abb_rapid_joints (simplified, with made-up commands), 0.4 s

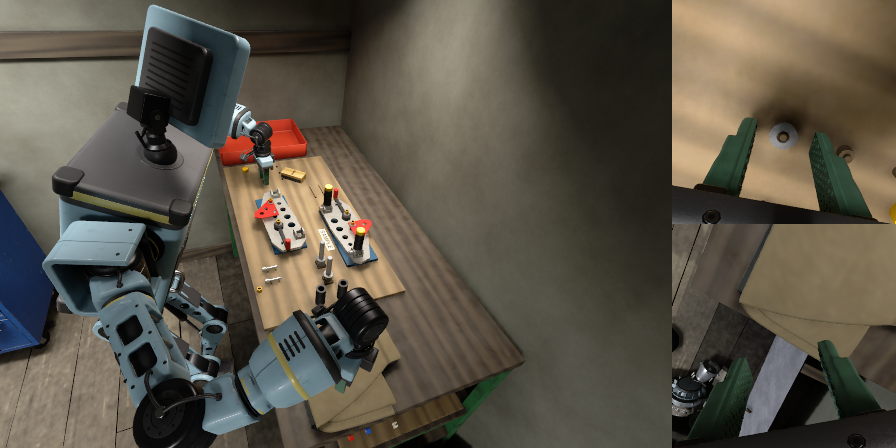R joints 109 61 -71 90 -91 106 -120, 508 -415 204, 0 0 -100, 52 86 0, 52. L joints 99 107 -96 128 -98 73 -134, 265 498 39, 0 0 -100, -42 91 0, 42. Torso joints 450. Base. Camera 401 -733 903, 11 74 -67, 99 -8 9
T_ROB_R: MoveAbsJ [108.6,61.3,-71.2,90.2,-91.3,106.2,-120.3], v10, fine, tool0;
T_ROB_R: g_MoveTo 52.5;
T_ROB_L: MoveAbsJ [99.3,107.2,-96.4,127.8,-98.2,73.4,-133.8], v10, fine, tool0;
T_ROB_L: g_MoveTo 42.1;
Set_torso [449.5];
Set_base [0.0,0.0,0.0];

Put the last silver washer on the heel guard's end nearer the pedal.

T_ROB_L: MoveAbsJ [98.8,106.9,-96.8,127.6,-98.8,72.6,-133.1], v20, fine, tool0;
T_ROB_L: g_MoveTo 2.1;
Set_base [0.0,0.2,0.0];
